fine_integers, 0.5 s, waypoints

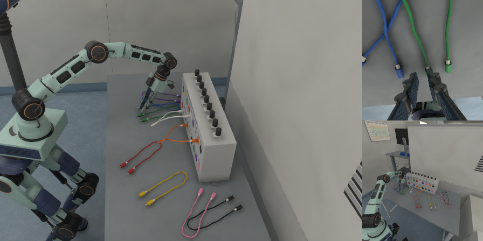R 447 307 900, -40 -29 -87, 58 -81 0, 21. Base. Camera 779 -1038 1972, -7 76 -64, 99 14 5
44730,30744,90028,27540,8841,-7308,2058,0,0,0

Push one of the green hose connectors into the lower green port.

44783,28934,88428,27563,8849,-7294,2059,0,0,1
